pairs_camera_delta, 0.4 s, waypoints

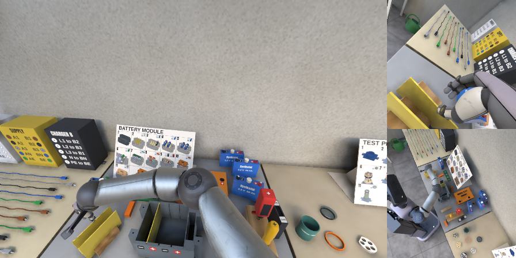R -364 308 533, 0 85 52, -89 -24 40, 21, tips 12 22 105, 20 56 105, 6 56 105, -8 34 56. Base. Head -18 32. Camera 669, 0 -85 -53

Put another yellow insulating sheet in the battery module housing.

position x=+3 y=+33 z=+18 rotation rx=+1.0 ry=-0.6 rz=+1.1 grip=-1 thumb thumb_x=+0 thumb_y=+1 thumb_z=+0 index index_x=+0 index_y=-1 index_z=+0 middle middle_x=+0 middle_y=-1 middle_z=+0 ring ring_x=+0 ring_y=+0 ring_z=+0 | base forward=+0 left=+0 turn_left=+0.0
